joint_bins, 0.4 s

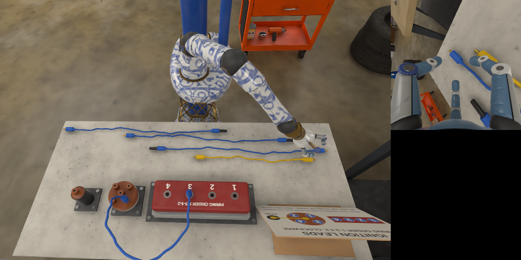R joints -29 62 25 78 43 20 87, 460 562 63, -1 71 -71, 0 -71 -71, 62, tips 0 -39 146, 33 19 147, -34 19 146. Torso joints 548. Base. Camera 965 66 1014, -52 -5 -85, -3 100 -3

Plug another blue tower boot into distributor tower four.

113 145 122 107 129 125 135 88 128 134 128 122 125 128 133 125 128 128 128 128 128
